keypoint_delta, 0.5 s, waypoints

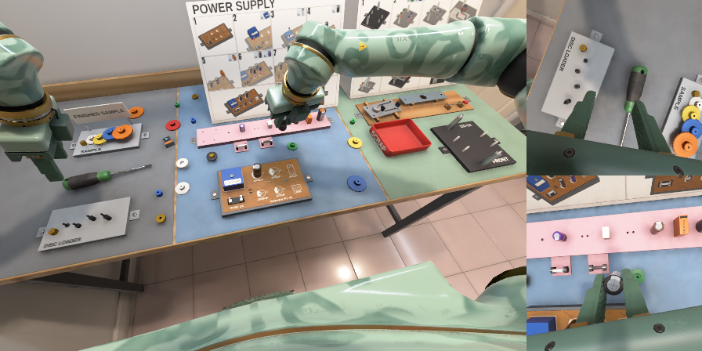R 51 364 393, -14 94 33, 94 2 35, 20. L -405 327 232, -34 93 -12, -35 -1 94, 46. Base. Head -12 58. Camera 463, 0 85 53, 100 0 0

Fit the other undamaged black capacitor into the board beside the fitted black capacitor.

R510499490497500484452499482 L500500500500500500500500500 B500500500
